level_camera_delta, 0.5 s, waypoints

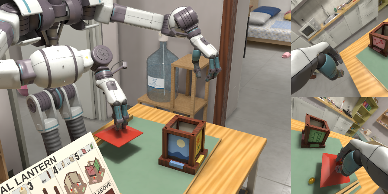R -105 598 1085, 3 100 -6, 39 -7 -92, 17, tips 21 40 153, 34 75 155, 8 79 153. L 245 503 1327, -1 100 1, -80 -1 61, 26, tips 21 -35 153, 33 -81 155, 9 -81 154. Base. Camera 734, 0 41 91, 100 1 0

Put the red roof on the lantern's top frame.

R583413482500489501485t503516495i498489496m500495498 L501499500500500500501t500500500i500500500m500500500 B500500500
